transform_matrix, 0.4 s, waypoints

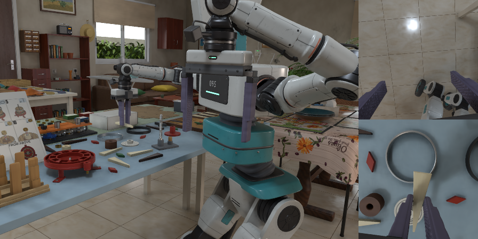R 348 -522 93, 0 0 -100, -92 -40 -1, 21. L 359 420 271, 0 0 -100, 56 -83 0, 128. Base. Camera 680 1008 427, -37 -91 -20, -93 37 3
right matrix: 0.403 -0.915 0.004 0.348 -0.915 -0.403 0.004 -0.522 -0.002 -0.006 -1.000 0.093; gripper: 0.021
left matrix: 0.825 0.564 -0.001 0.359 0.564 -0.825 -0.003 0.420 -0.003 0.001 -1.000 0.271; gripper: 0.128
base: 0.000 0.000 0.000

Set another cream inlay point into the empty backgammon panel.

right matrix: 0.436 -0.900 0.002 0.228 -0.900 -0.436 -0.001 -0.608 0.002 -0.001 -1.000 0.093; gripper: 0.012
left matrix: 0.826 0.564 -0.001 0.360 0.564 -0.826 -0.002 0.420 -0.002 0.001 -1.000 0.271
